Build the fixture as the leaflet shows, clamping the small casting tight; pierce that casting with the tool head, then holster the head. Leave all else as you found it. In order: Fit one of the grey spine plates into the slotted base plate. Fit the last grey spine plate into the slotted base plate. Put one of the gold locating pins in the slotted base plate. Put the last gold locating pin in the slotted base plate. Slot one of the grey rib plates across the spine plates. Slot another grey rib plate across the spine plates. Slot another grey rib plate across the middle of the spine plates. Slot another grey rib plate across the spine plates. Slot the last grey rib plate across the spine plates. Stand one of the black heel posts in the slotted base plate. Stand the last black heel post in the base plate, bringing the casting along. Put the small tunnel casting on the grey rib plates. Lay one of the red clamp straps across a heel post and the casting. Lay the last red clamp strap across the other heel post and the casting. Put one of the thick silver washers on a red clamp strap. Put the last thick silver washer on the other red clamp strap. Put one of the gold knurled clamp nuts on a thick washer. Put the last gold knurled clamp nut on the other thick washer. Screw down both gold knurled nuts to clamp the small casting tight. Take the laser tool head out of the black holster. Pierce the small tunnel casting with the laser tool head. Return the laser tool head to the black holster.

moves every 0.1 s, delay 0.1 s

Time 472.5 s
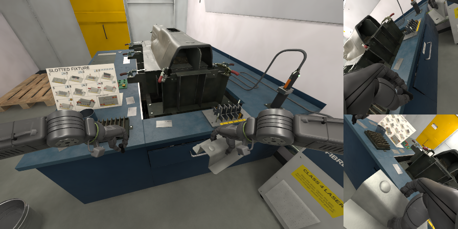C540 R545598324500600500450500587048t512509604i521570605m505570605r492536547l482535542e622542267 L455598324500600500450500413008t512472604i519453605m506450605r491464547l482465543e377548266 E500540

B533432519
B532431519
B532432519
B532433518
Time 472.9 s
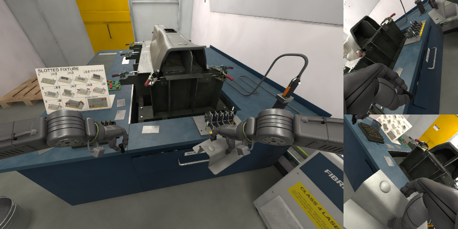C540 R545598324500600500450500587048t512509604i521570605m505570605r492536547l482535542e622542266 L454598324500600500450500413008t512472604i519453605m506450605r491464547l482465543e377548266 E500540

B531434518
B531435518
B530437518
B529439517
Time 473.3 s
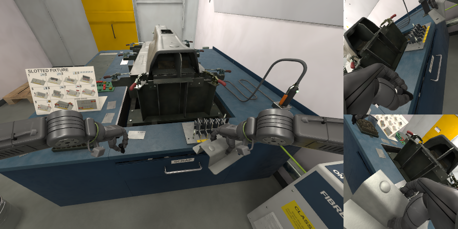C540 R545598324500600500450500587048t512509604i521570605m505570605r492536547l482535542e621542266 L454598324500600500450500413008t512472604i519453605m506450605r491464547l482465543e377548266 E500540

B528440516
B527442515
B526445515
B524449515
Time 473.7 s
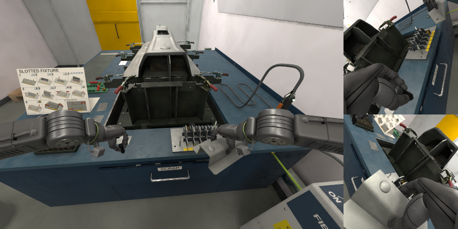C540 R545598324500600500450500587048t512509604i521570605m505570605r492536547l482535542e621542266 L454598324500600500450500413008t512472604i519453605m506450605r491464547l482465543e377548266 E500540

B523452514
B522454512
B520457511
B518461511
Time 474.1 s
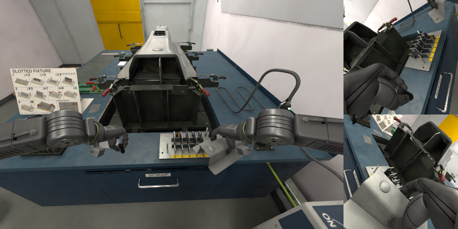C540 R545598324500600500450500587048t512509604i521570605m505570605r492536547l482535542e622542266 L454598324500600500450500413008t512472604i519453605m506450605r491464547l482465543e377548266 E500540

B516465510
B515469509
B513472508
B511476507
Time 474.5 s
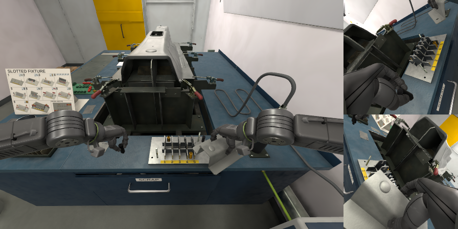C540 R545598324500600500450500587048t512509604i521570605m505570605r492536547l482535542e622542266 L454598324500600500450500413008t512472604i519453605m506450605r491464547l482465543e377548266 E500540

B509481505
Rt505546482i497476495 B507485504
B505489503
B503493502
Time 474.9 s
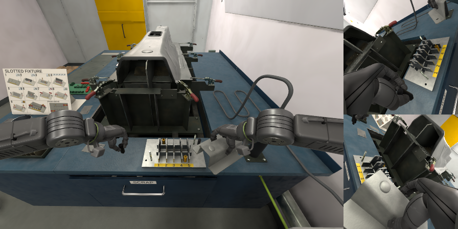C540 R545598324500600500450500587048t512509604i519570605m505570605r492536547l482535542e621542266 L454598324500600500450500413008t512472604i519453605m506450605r491464547l482465543e377548266 E500540

hold
hold
hold
hold
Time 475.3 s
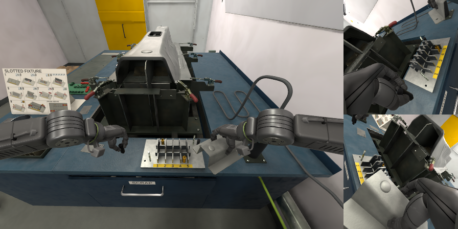C540 R545598324500600500450500587048t513509604i519570605m505570605r492536547l482535542e622542266 L455598324500600500450500413008t512472604i519453605m506450605r491464547l482465543e377548266 E500540

hold
L502500500
L509502505500497500500
L519506512500494499500
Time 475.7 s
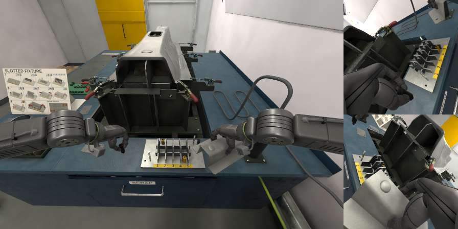C540 R545598324500600500450500587048t513509604i519570605m505570605r492536547l482535542e622542266 L455599325500600500451500413008t512472604i519453605m506450605r491464547l482465543e378548267 E500540

L530511520501491499500
L536516524501489499500
L533523521501490499500
L524529515501492499500
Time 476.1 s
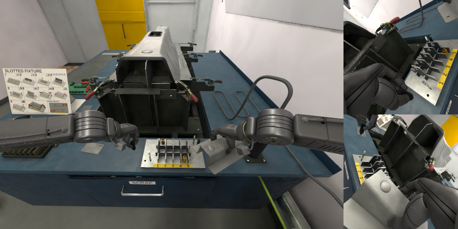C540 R545598324500600500450500587048t513509604i519570605m505570605r492536547l482535542e622542266 L466604332501600500461500408008t512472604i519453605m506450605r491464547l482465543e387548282 E500540

L513534507e517515521
L505536502e509515512
L501538500
L500538499
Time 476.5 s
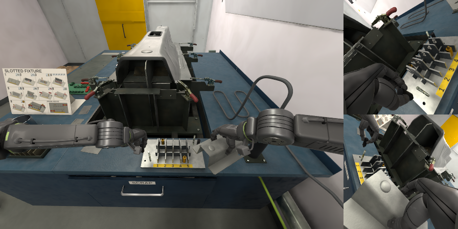C540 R545599324500600500450500587048t513509604i519570605m505570605r492536547l482535542e622542266 L469616334501600501464501407008t512472604i519453605m506450605r491464547l482465543e391553288 E500540

L500537498
L500532498
L500521498
L499510499
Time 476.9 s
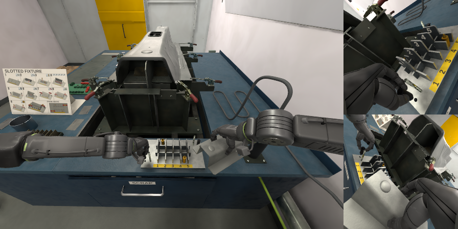C540 R545599324500600500450500587048t513509604i519570605m505570605r492536547l482535542e622542266 L469628334501600501464501407008t512472604i519453605m506450605r491464547l482465543e392560289 E500540

hold
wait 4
L499500499
hold
hold
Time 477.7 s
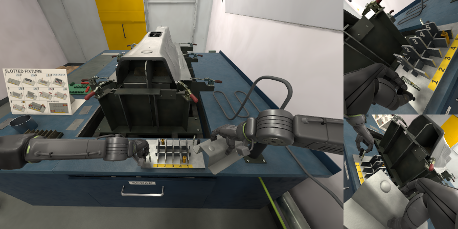C540 R545599324500600500450500587048t513509604i519570605m505570605r492536547l482535542e622543266 L469629334501600501464501407008t512472604i519453605m506450605r491464547l482465543e392561289 E500540

Rt504545482
Lt500483494i499507498m499509496
hold
hold
L500500499
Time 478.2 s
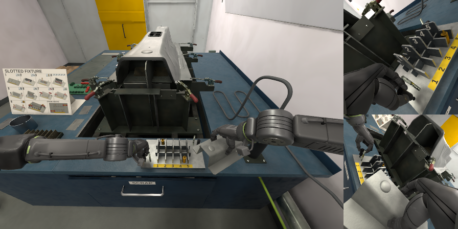C540 R545599324500600500450500587048t513509604i519570605m505570605r492536547l482535542e622543266 L469629334501600501464501407008t512472604i520453605m505450605r491464547l482465543e392561289 E500540

L500502498
L500504498
L499505498
L499506499
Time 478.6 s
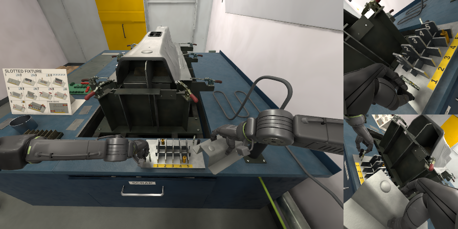C540 R545599324500600500450500587048t513509604i519570605m505570605r492536547l482535542e622543266 L469630334501600501464501407008t511472604i520453605m505450605r491464547l482465543e392561289 E500540

L499506499
L500506499
L500506499
L500505499
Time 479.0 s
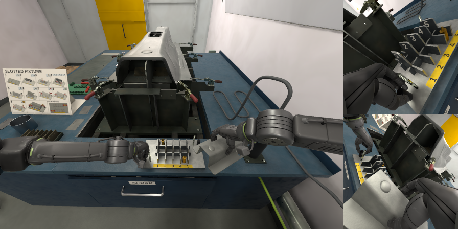C540 R545599324500600500450500587048t513509604i519570605m505570605r492536547l482535542e622543266 L469633334501600501464501407007t511472604i520453605m505450605r491464547l482465543e393563289 E500540

hold
Rt503545483i499476496 Lt502483494i499507497
hold
hold
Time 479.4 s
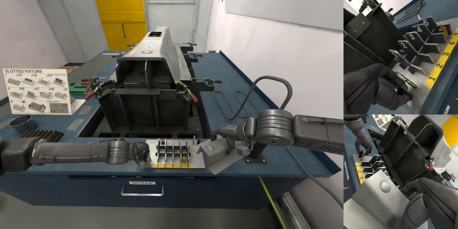C540 R545599324500600500450500587048t512509604i520570605m505570605r492536547l482535542e622543266 L469634334501600501464501407007t512472604i520454605m505450605r491464547l482465543e393563289 E500540

Lt501491497i499503499m500505498
Lt499500500i500499500m500500501
Lt500501500i500499500m500499500
Lt500501500i500498500m500498500
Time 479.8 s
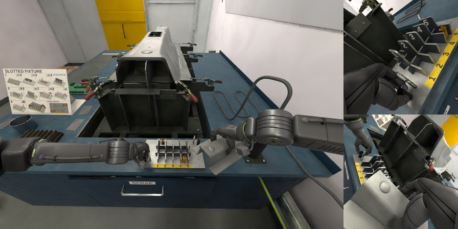C540 R545599324500600500450500587048t511509604i520570606m505570605r492536547l482535542e622543266 L469634334501600501464501407010t511473604i521453605m505449606r491464547l482465543e393563289 E500540

Lt500502499i500497500m500498499
Lt500502500i500497500m500497500
Lt501506500i499491500m500494500r500500502l500500502
Lt501505500m500496500r500501503l500501502
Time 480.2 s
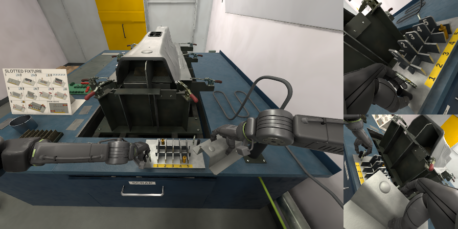C540 R545599324500600500450500587048t511509604i520570606m505570605r492536547l482535542e622542266 L469634334501600501464501407017t512476604i520448605m505445605r491464547l482465543e393563289 E500540

Lt501503500r500502506l501502505
Ll500501503
Lr500500503
Lr500500502l500500501
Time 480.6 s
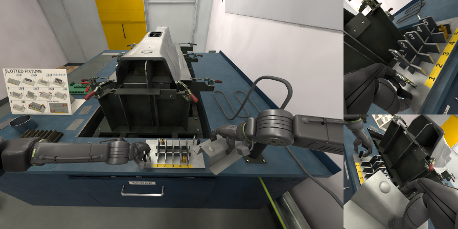C540 R545599324500600500450500587048t511509604i520570606m505570605r492536547l482535542e622543266 L469634334501600501464501407024t512479604i520442605m505443605r491466553l482467547e393563289 E500540

Rt505545483i498476495 Lr500500502
Ll501500501
Ll500500501
Lr500500501l500500501
R497497500500501500500 L499497499l500500501
R483500506500505500500 L499484499e500489501
R467503514501511499500 L499468499l501500501e497479499
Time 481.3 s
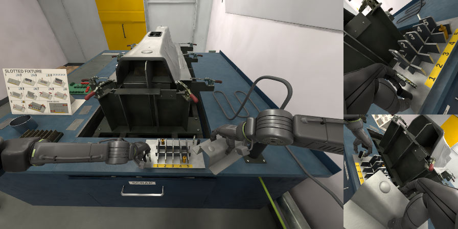C540 R544599325500600499452500588048t512509604i520570606m505570605r492536547l482535542e620542268 L469632334501600501464501407024t512479604i520442605m505443605r492466555l482467549e392562289 E500540

R451505522501516498500 L499452499
R441506527502519498500 L497443497500501500500
R436507528502521499500 L487442490500504501500
R434507528503522499500t506546483e424497561 L477445481500508501500
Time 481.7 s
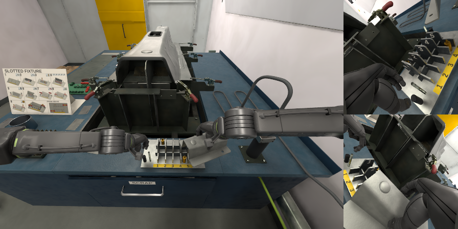C540 R527602334502600500471501596048t512509604i520570606m505570605r492536547l482535542e603537290 L468615333501600501463502407024t512479604i520442605m505443605r492466556l482467550e389553286 E500540

R434507527503522499500e419499552 L467452474499511501500
R437509526503520499500e416493540 L463459471499512501500
R449517521502516500500e427501529 L470471477499510500500
R465527515502512500500e447509519 L481482484
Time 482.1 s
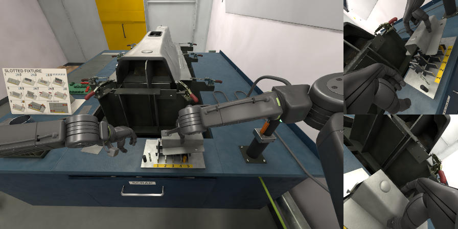C540 R506606343504600501494500600048t513509604i520570606m505570605r492536547l482535542e577536305 L457600325500600501452501412024t512479604i520442605m505443605r492466556l482467550e379548269 E500540

R482533508e467521513 L492491492499503500500
R494534503e483521508
R500523500
hold
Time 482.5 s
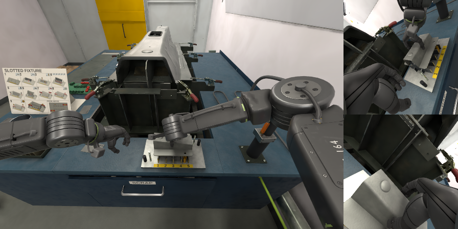C540 R501618345504600501500499600048t514509604i520570606m505570605r492536547l482535542e568543309 L455598323500600500450500414024t512479604i520442605m505443605r492466556l482467550e377548266 E500540

hold
hold
hold
hold
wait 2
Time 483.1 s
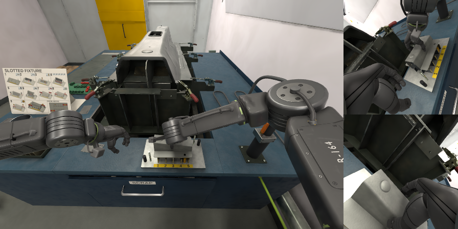C540 R501619345504600502500498600048t514509604i520570606m505570605r492536547l482535542e568543309 L455598323500600500450500414024t512479604i520442605m505443605r492466556l482467550e377548266 E500540

R502497499 L502499498
Rt503546482
hold
hold
hold
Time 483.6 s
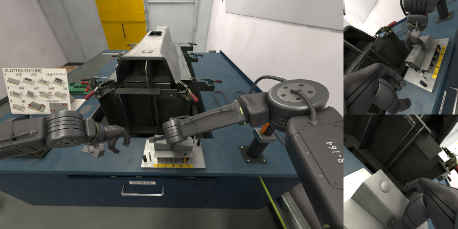C540 R502619345504600502500498600048t513509604i520570606m505570605r492536547l482535542e568543309 L455598323500600500450500414024t512479604i520442605m505443605r492466556l482467550e378548266 E500540

R501498499
R501500499
R501502499500500501500
R501503499
R501503499
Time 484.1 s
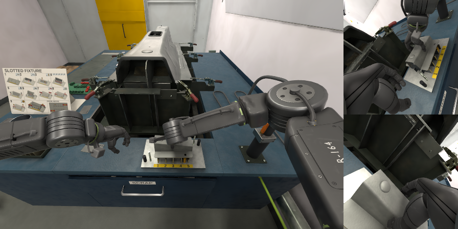C540 R502620346503600502500498600048t513509604i520570606m505570605r492536547l482535542e569544309 L455598323500600500450500414024t512479604i520442605m505443605r492466556l482467550e378548266 E500540

R501503499
R501503499
R501503499
R501503498
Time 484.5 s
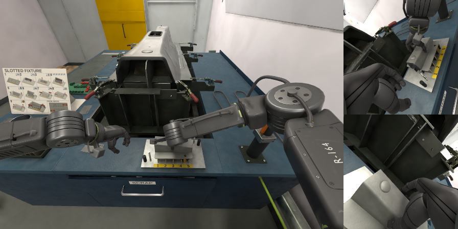C540 R502622346503600502500498600048t513509604i520570606m505570605r492536547l482535542e569546309 L455598323500600500450500414024t512479604i520442605m505443605r492466556l482467550e378548266 E500540

R500503498
R500502498
hold
R501499499
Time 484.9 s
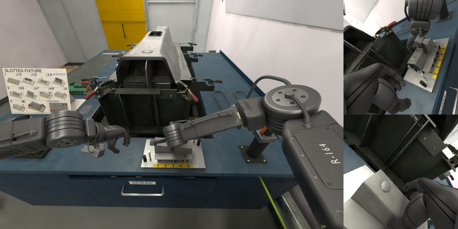C540 R502624346503600501500499600048t513509604i520570606m505570605r492536547l482535542e568547310 L455598323500600500450500414024t512479604i520442605m505443605r492466556l482467550e378548266 E500540

hold
hold
R501497499
hold
hold
L501499499
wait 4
R501499499t501534492i499483498m500482496
Rt500510499i500495500m500495499
Rt500499500i500501500m500501500
Rt500499500i500501500m500501500
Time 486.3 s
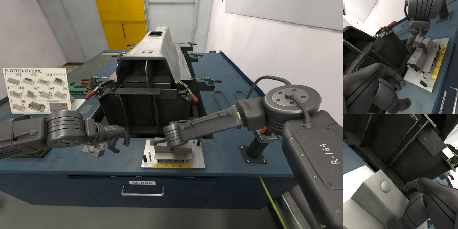C540 R502624346503600501500499600050t513508604i520571606m505571606r492536547l482535542e568547310 L455598323500600500450500414024t512479604i520442605m505443605r492466556l482467550e378548266 E500540

Rt500499500i500502500m500502500
Rt500499500i500502500m500502500
Rt500495499i500506500m500506500r500500501l500500501
Rt500490500i500511500m500510500r500499504l500499503
Rt500493500i500508500m500507500r500499503l501497504
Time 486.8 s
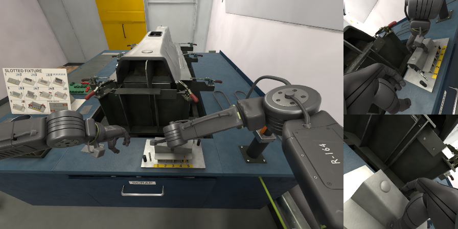C540 R502623346503600502500498600060t513503604i520577606m505576606r492536547l481535543e568547310 L455598323500600500450500414024t512479604i520442605m505443605r492466556l482467550e378548266 E500540

Rt500497500i500502499m500502499r500498505l500499503
Rt500502500i500497499m500498499r500500503l501498503
Ri500497500r499501503
Ri500498500r500500502l501499502
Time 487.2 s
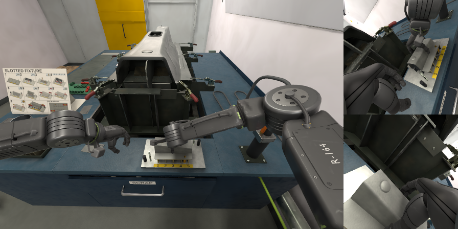C540 R502623346503600502500498600068t513499604i520580605m505580605r492535553l482533547e568547310 L455598323500600500450500414024t512479604i520442605m505443605r492466556l482467550e378548266 E500540

hold
hold
R501497499t500502500m500499500r500499501l500501501 Lt500501500i500499500m500498500
R501486499t500507500i500494500m500493500 Lt500502500i500498500
R503474498t500512500i500488500m500488500 Lm500498500
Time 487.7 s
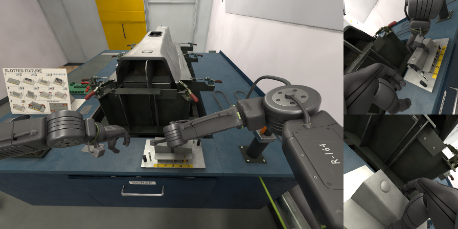C540 R502623346503600502500498600065t513501604i520578605m505579605r492534555l482532549e569546310 L455598323500600500450500414025t512480604i520442605m505442605r492466556l482467550e378548266 E500540

R514464492500496500500t500513500i500488500m500488500l500500501
R528461486500492500500t500512500i500488500m500488500e539473484
R543466479499487501500t500504500i500498500m500498500e556475475 L502499499
R554474474499483501500t501517497i499491499m500492499r500500499l500500499e567481466
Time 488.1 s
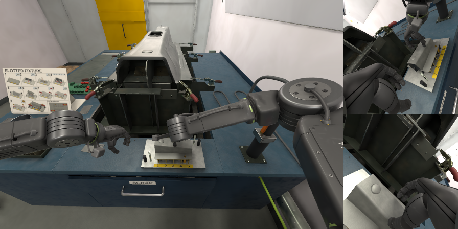C540 R507611343503600502494498600036t513515604i520564605m505564605r492534555l482533550e580538305 L455598323500600500450500414028t512481604i520440605m505440605r492466556l482467550e378548266 E500540

R560480470499481501500t500501500i500496500m500497500r500500501l500500499e572489457
R562483469499481501500t500501500i500498500m500499500l501500500e575494447
R562483468498480501500t501514496i499491498m500492498r500500499l500500499e571498438
R561484469498480500500t500499500i500501500m500499500r500501500l500500501e568508431
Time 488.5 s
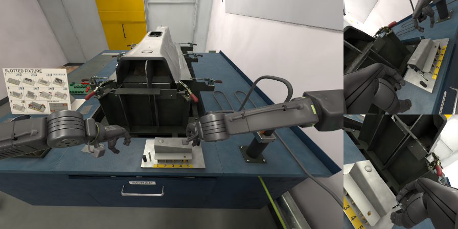C540 R527605334501600502473498596028t513520604i520560605m505561605r492533556l482533550e605535288 L455598324500600500450500414028t512481604i520440605m505440605r492466556l482467550e377548266 E500540

R556484470498481501500t500507498i500496499m500496499r500500499l500500499e558519430
R549486474499484501500t499491502i501505501m500503501r500500501l500500501e547524434
R533491482499489501500m500502501
Ri500503501
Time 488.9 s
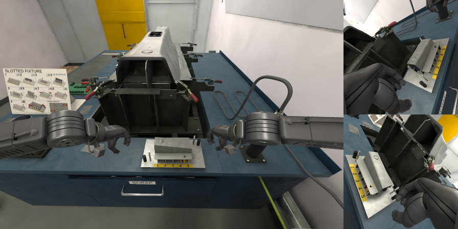C540 R545599324499600501454499589021t513524603i520558605m505558604r492534555l482533550e622541266 L455598324500600500450500414028t512481604i520440605m505440605r492466556l482467550e377548267 E500540

L499500500
hold
hold
hold
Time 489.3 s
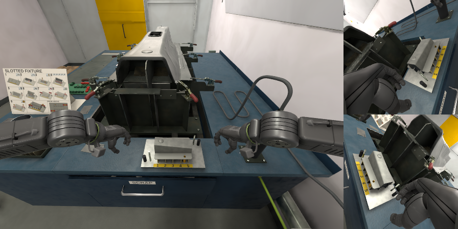C540 R547599323499600500451500587027t512519604i520560605m505559605r492534556l482533550e623542264 L455598324500600500450500414028t512481604i520440605m505440605r492466556l482467550e378548267 E500540

hold
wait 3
B500501500
B498504499
B496508498
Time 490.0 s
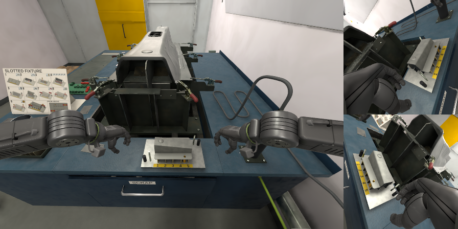C540 R547599323499600500451500587027t512519604i520559605m505559605r492534556l482533550e622542264 L455598324500600500450500414028t512481604i520440605m505440605r492466556l482467550e377548267 E500540

R499499498 B494513496
B492517495
B489521494
B487525493
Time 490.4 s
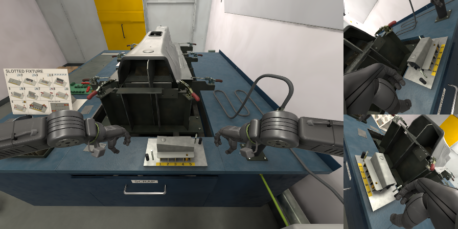C540 R547599323499600500451500587027t512519604i520559605m505559605r492534556l482533550e621542263 L455598324500600500450500414028t512481604i520440605m505440605r492466556l482467550e376548266 E500540

B486530492
B484534490
B482537489
B480541488
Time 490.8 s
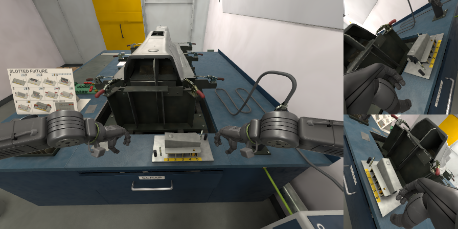C540 R547599323499600500451500587027t512519604i520559605m505559605r492534556l482533550e621542262 L455598324500600500450500414028t512481604i520440605m505440605r492466556l482467550e375548266 E500540

B479545488
B477548487
B476550486
B475553485
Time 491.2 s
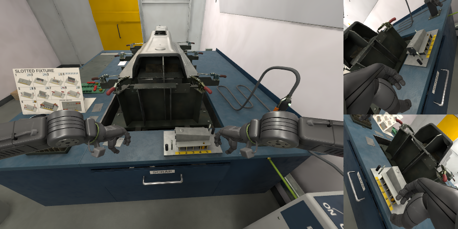C540 R547599323499600500451500587027t512519604i520559605m505559605r492534556l482533550e620542262 L455598324500600500450500414028t512481604i520440605m505440605r492466556l482467550e375548266 E500540

B474557484
B472559483
B471561482
B470563482
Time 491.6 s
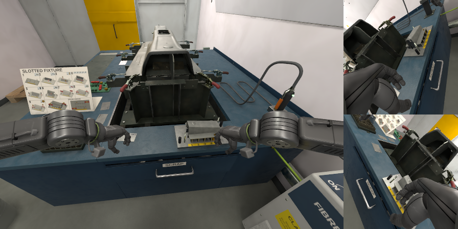C540 R547599323499600500451500587027t512519604i520559605m505559605r492534556l482533550e620542261 L455598324500600500450500414028t512481604i520440605m505440605r492466556l482467550e374548266 E500540

B470565482
B469566482
B468567481
B468568481
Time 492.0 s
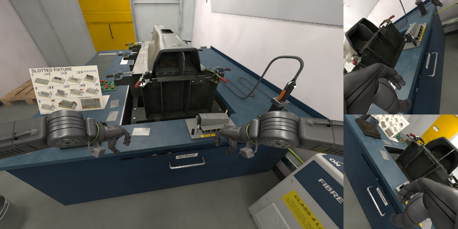C540 R547599323499600500451500587027t512519604i520559605m505559605r492534556l482533550e619542261 L455598324500600500450500414028t512481604i520440605m505440605r492466556l482467550e374548266 E500540

B468568481
B468568480
B468568480
B468569481
